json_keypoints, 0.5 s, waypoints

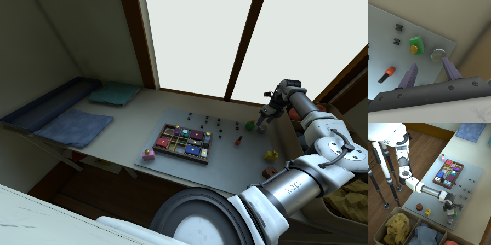R 822 -294 106, -1 1 -100, 56 -83 -1, 63. Base. Camera 247 21 620, 65 18 -74, 26 -97 0
{"arm": {"points": [822.5, -295.6, 225.8, 798.7, -260.1, 106.3, 845.0, -328.7, 105.4]}, "base": [0.0, 0.0, 0.000]}

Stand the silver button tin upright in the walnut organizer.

{"arm": {"points": [835.6, -319.7, 198.4, 810.5, -286.5, 78.5, 860.4, -352.4, 78.3]}}
